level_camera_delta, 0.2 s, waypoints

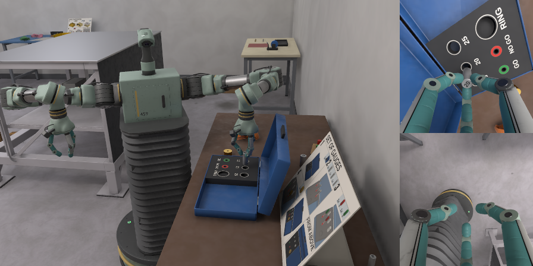R -545 588 1202, 0 100 1, -72 0 69, 39, tips 0 -28 146, 24 14 147, -24 14 147. L 159 634 1229, 0 100 0, -98 0 19, 15, tips 0 16 146, 13 -7 146, -14 -7 146. Base. Camera 735, -2 40 92, 100 4 0

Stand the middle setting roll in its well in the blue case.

R500500500500500500501t500500500i500500500m500500500 L499508499500500500485t500492496i493506496m509507495 B500500500
